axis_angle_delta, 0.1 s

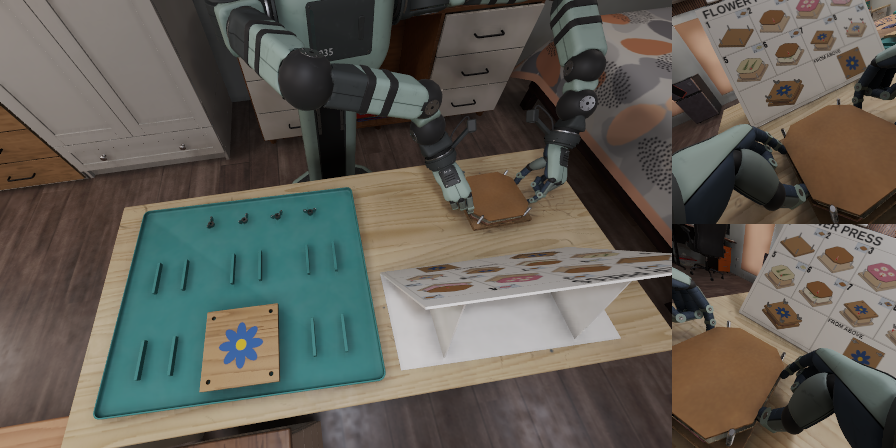R 471 205 31, 2 46 -89, 100 -7 -1, 30, tips 14 11 104, 13 69 105, 5 37 62, -9 34 55. L 481 351 30, -3 -48 -88, -100 6 0, 29, tips 11 -11 104, 12 -70 105, 5 -36 61, -9 -34 54. Base. Camera 806 -166 619, -51 9 -85, 24 97 -4

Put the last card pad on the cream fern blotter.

right position: 0.0 -0.2 -0.3; rotation: -0.05 0.96 -0.29 0.3; gripper: 3.0; thumb: 0.4 0.0 0.0; index: 0.0 0.0 -0.1; middle: 0.0 0.0 0.0; ring: 0.0 0.0 0.0
left position: -0.1 0.3 -0.4; rotation: -0.04 0.91 -0.41 0.5; gripper: 2.9; thumb: 0.3 0.0 0.0; index: 0.1 0.0 0.0; middle: 0.0 0.0 0.0; ring: 0.0 0.0 0.1
base: 0.0 0.0 0.0
